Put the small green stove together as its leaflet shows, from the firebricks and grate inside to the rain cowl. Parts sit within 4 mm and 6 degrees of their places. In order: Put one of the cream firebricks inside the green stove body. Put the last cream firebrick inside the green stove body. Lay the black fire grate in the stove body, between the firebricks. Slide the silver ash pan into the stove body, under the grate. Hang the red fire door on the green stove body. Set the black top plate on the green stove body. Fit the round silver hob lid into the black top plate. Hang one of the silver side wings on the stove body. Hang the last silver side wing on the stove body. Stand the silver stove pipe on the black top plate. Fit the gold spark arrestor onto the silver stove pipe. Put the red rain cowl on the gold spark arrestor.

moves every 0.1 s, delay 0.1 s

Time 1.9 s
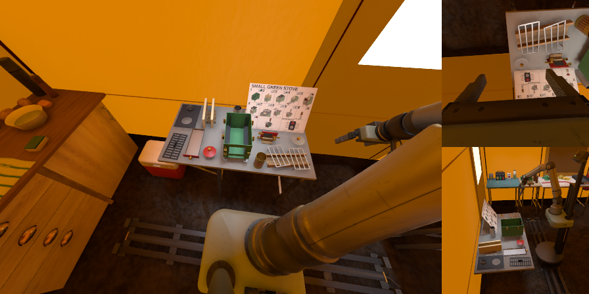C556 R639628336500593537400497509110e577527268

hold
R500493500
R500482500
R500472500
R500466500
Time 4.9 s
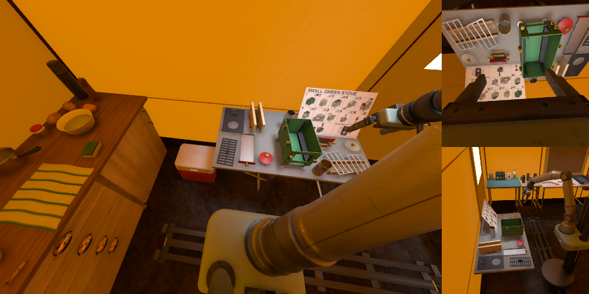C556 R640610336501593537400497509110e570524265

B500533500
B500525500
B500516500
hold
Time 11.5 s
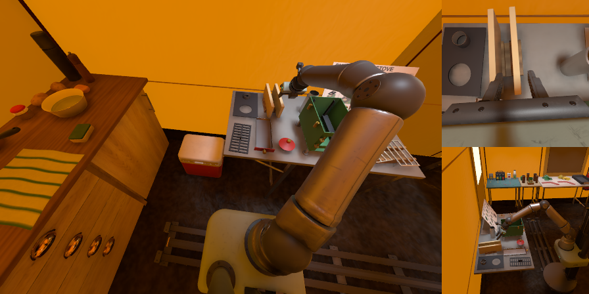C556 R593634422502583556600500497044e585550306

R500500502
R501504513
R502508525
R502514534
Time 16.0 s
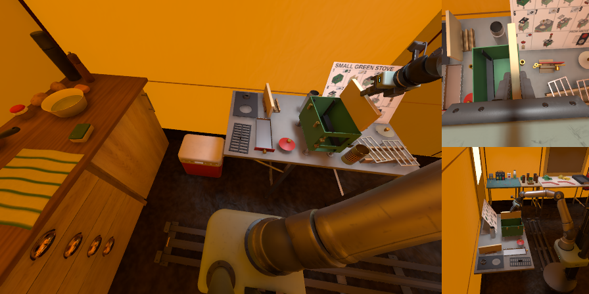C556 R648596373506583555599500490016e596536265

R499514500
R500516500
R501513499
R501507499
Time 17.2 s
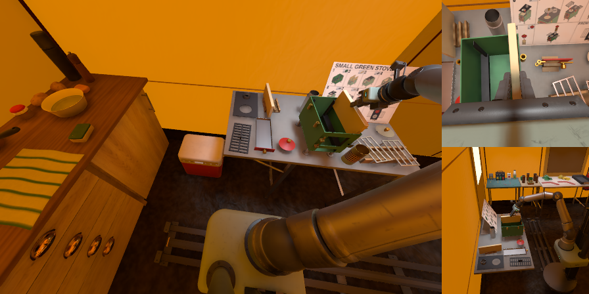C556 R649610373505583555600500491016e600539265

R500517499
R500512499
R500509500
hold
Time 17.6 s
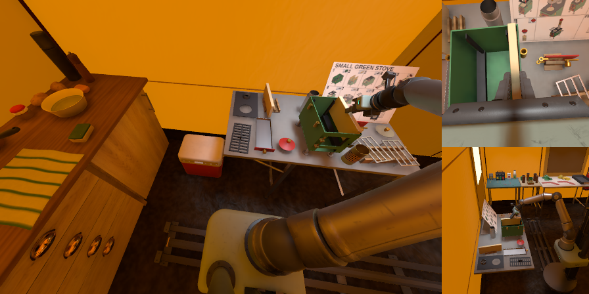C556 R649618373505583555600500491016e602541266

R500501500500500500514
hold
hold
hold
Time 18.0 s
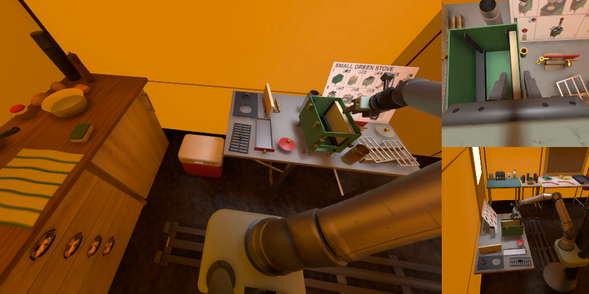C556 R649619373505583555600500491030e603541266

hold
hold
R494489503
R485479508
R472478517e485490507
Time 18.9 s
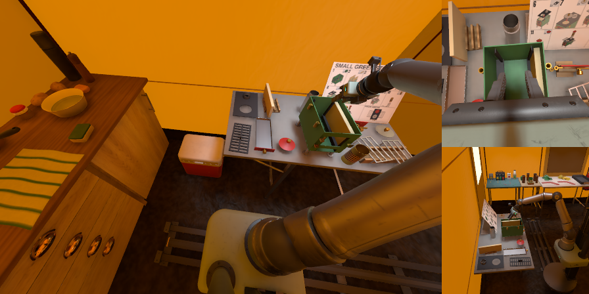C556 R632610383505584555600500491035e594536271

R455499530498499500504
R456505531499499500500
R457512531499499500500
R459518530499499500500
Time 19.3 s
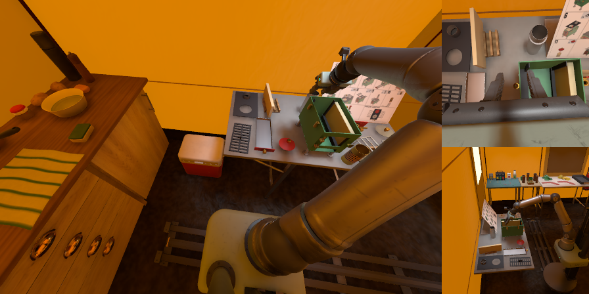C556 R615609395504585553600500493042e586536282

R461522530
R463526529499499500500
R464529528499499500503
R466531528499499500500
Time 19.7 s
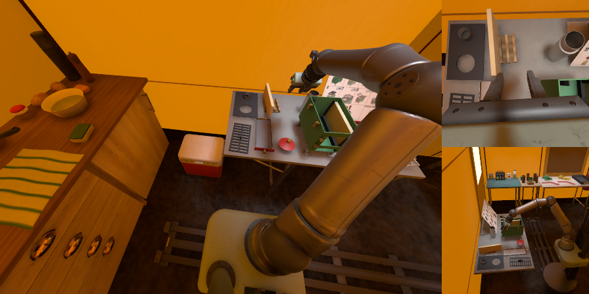C556 R595619410503586551600500494042e581540295

R469530527
R476527522500499500500
R485521516500499500500
R494511509
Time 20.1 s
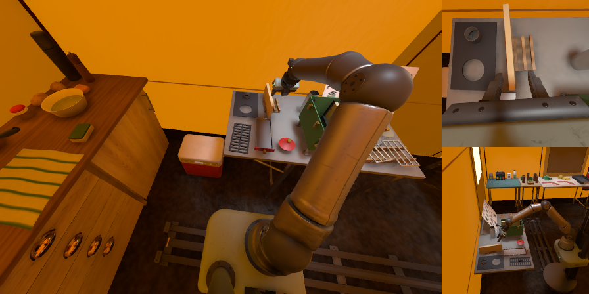C556 R582631421502587550600500496045e576548308

R498503503
hold
hold
hold
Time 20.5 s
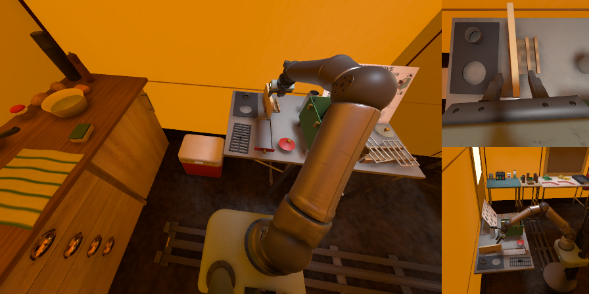C556 R580635424502587550600500496045e576550311

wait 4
R501502512e505511509
R502506525500500501500e505522519
R502513532e501530526
R499515533
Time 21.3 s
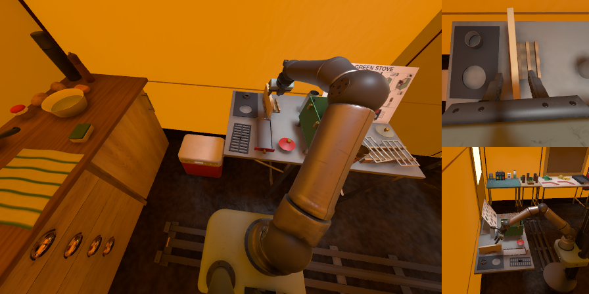C556 R580636428502587550600500496045e577555315

R499516526
R500514516500500500500
R500510509
R500508506
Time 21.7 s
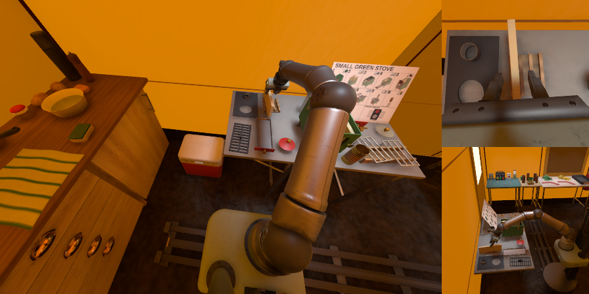C556 R580642440501587550600501496045e576567325

R500503503
hold
hold
R500500500500500500460
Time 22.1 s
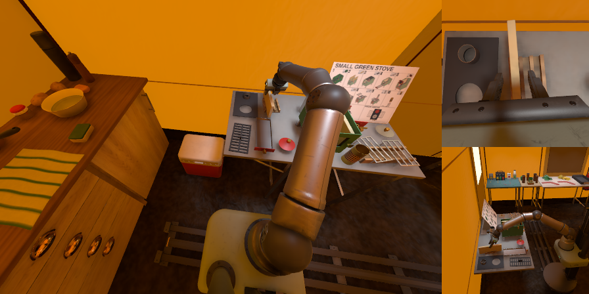C556 R580645442501587550600501496045e576569326

R500501500500500500460
R500501500500500500466
hold
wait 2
R500487500
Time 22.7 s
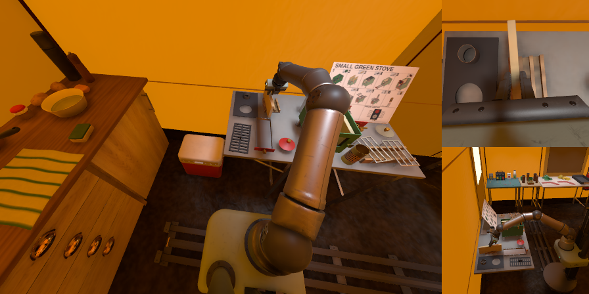C556 R580645442501587550600501496016e576569326

R501473498
R505464490
R510464481500501500500
R514466472
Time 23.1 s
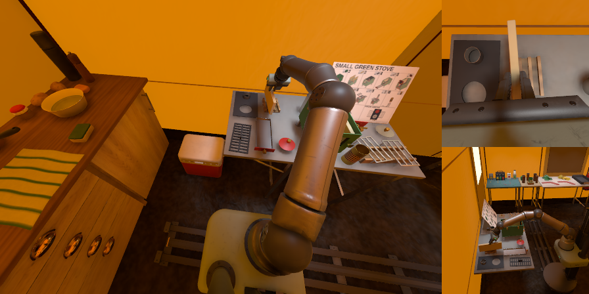C556 R581636440501587550600501496016e576564323

R516468467500501500500
R517468464
R517467463500501500500
R517467464
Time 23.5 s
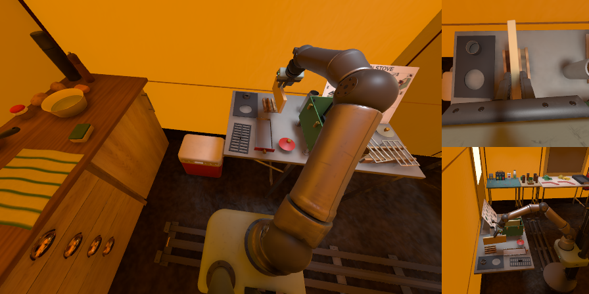C556 R587623428502587550600501495016e579550309

R516468464500501500500
R516468464
R517467465e501480465
R519469464500501500500e500482466
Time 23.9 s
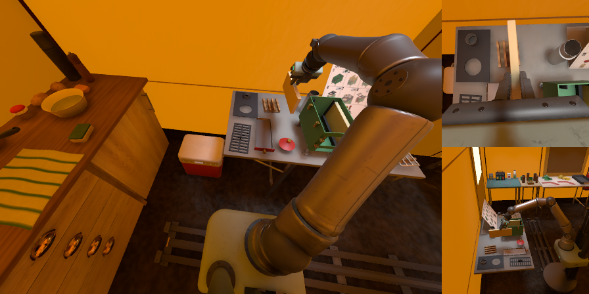C556 R595607410503587550600501493016e579538293

R521471463
R523476462500501500500
R527484462
R530493462499501500500
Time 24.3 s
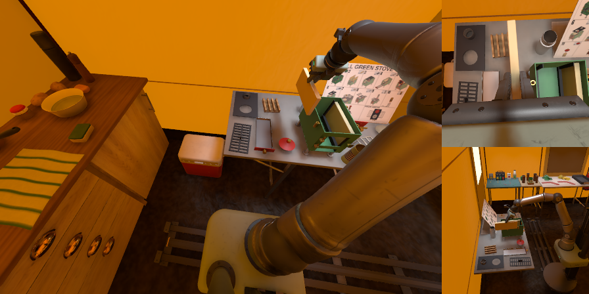C556 R604595393504587550600501492016e578530278

R530500464
R524505472500501500500
R518508480
R509506490
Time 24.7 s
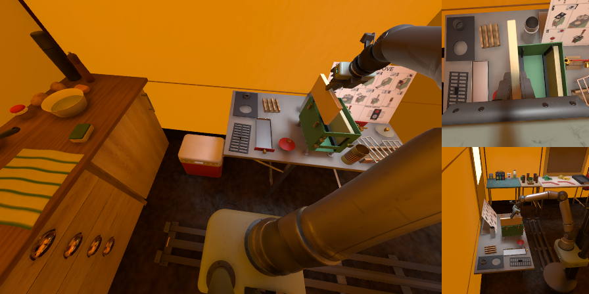C556 R616594378504587549600501491016e577527268

hold
hold
hold
hold
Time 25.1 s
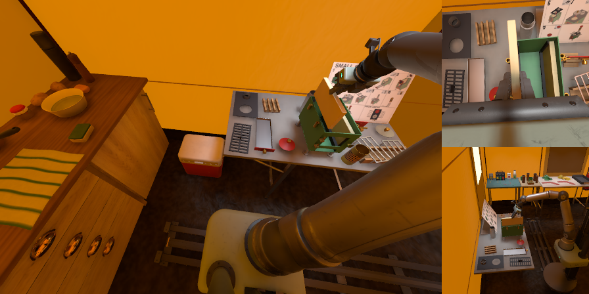C556 R618596375504587549600500490016e577527267

R499507500
R499515500
R499516500
R499513499
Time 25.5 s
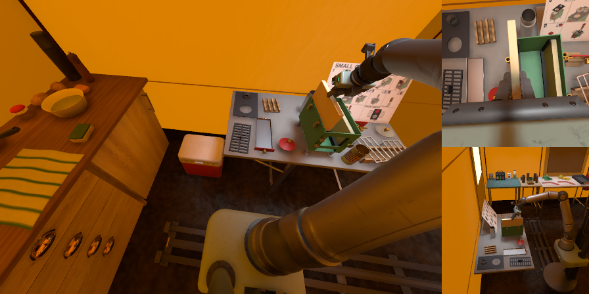C556 R618600376504587549600501490016e578527267

R499508499
hold
hold
hold
R499509500501500499500
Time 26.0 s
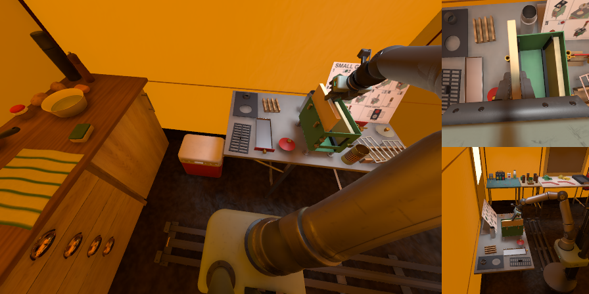C556 R618603376504587549600501490016e578527268

R499519500
R499524499500500500500
R499525499
R499521500
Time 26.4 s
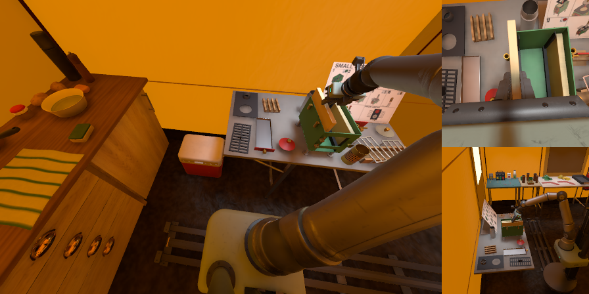C556 R618610375505587550600500490016e580528268

R500516500
R501512500
R500509500
R499504499
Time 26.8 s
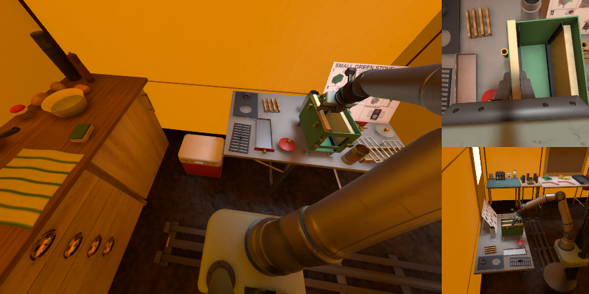C556 R617618376505587550600500490016e583530270

R500501500500500500514
hold
hold
hold
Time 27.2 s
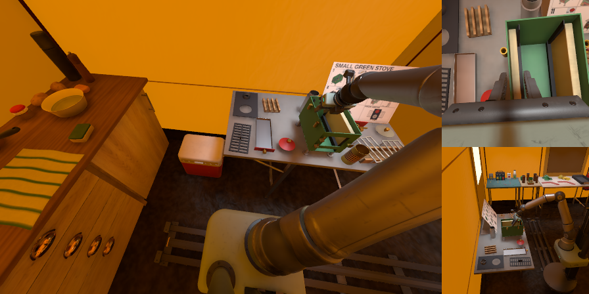C556 R618620376505587550600500490030e583530271

hold
hold
hold
hold
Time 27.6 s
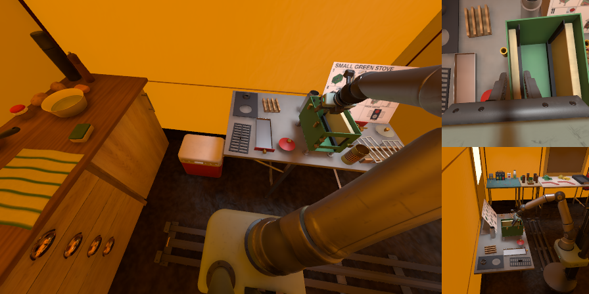C556 R618620376505587550600500490030e583530271

R492491500499500500500e496497497
R482484500498501500500
R468489501496501501500
R455500502494501502503
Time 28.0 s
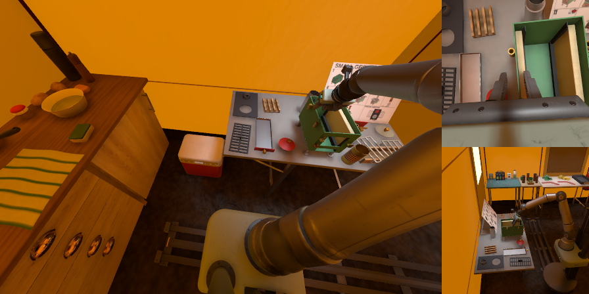C556 R612615376505588548599500489030e580529270

R448507501493502501500
R447511499493502501504
R448517498493502501500
R450522497493502501503
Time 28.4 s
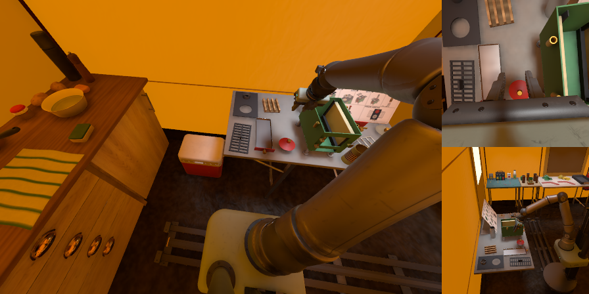C556 R589619376504592538599501487035e570526273

R452526496493502501500
R454529496493502501500
R453529497493501502500
R453529497493501502500
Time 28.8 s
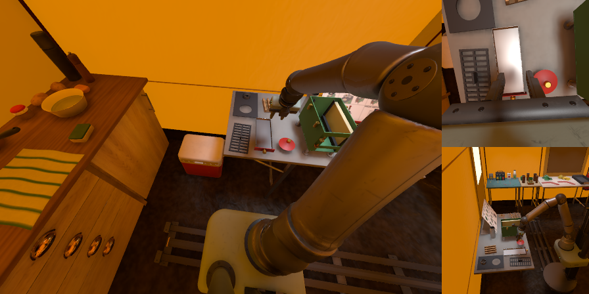C556 R570629375504595530599501484038e564527280

R453528498493502501500e493510525
R452526499493502501500
R452525500493502501500
R455524501494502501500
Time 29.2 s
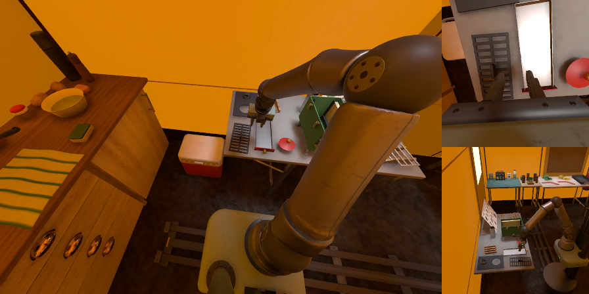C556 R546643374503598517598501481038e561531291

R464522502495501501500
R476518502496501500500
R487510501
hold
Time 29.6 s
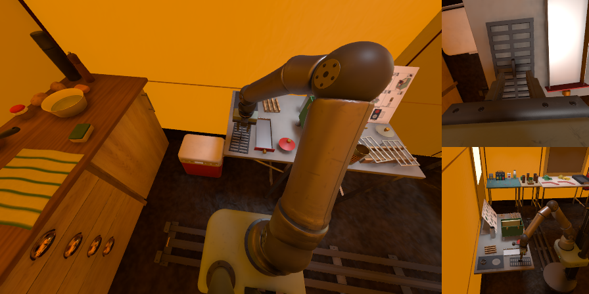C556 R532652375503599510598500479038e555536302

hold
R500500500
R500502500
R500511500
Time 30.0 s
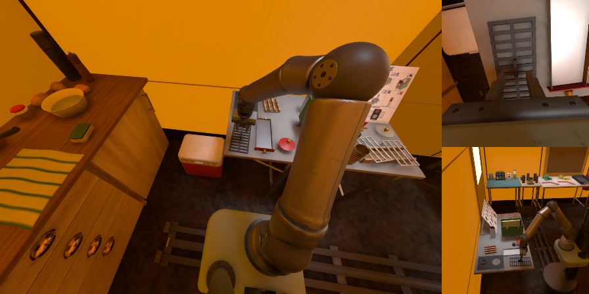C556 R532652375502599510598500479038e555537303

R500521501
R500523502499499501500
R501518502
R501513501500500500500
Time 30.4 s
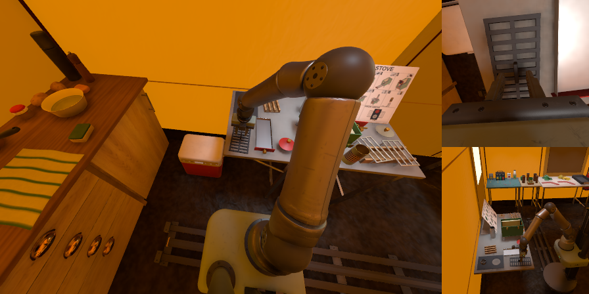C556 R532660375502600510598500479038e555540307

R500509500
R500505500
hold
hold
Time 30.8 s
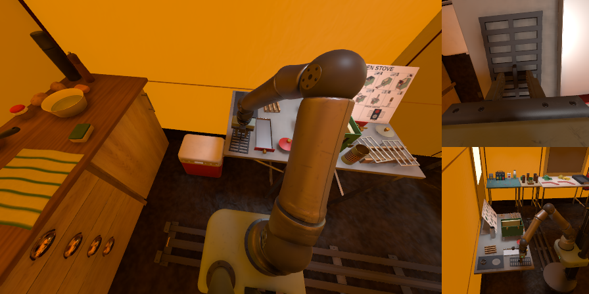C556 R532664375502600510598500479038e555542310

R500500500500500500462
hold
hold
hold
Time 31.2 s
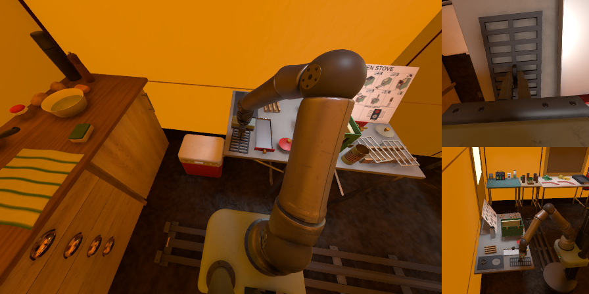C556 R532664375502600510598500479008e555542310

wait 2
R500486500
R502471500
R510463500e509485480
R520462500501499500500e513485478
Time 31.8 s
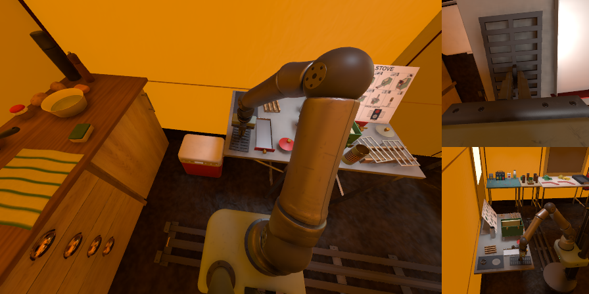C556 R532658375502600509598500479008e555540306

R531462500
R537464499500499500500
R540466499
R541466499500499500500
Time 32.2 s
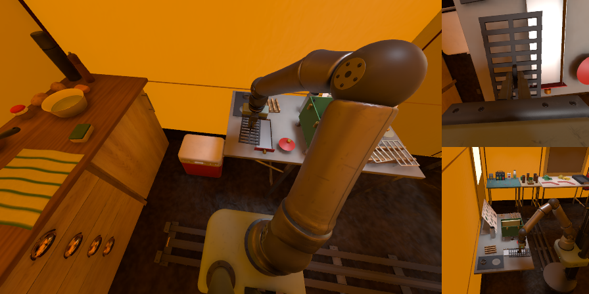C556 R545643375501600510598501481008e561534296

R541466500500498500500
R541466500
R541467500500499499500
R542468500
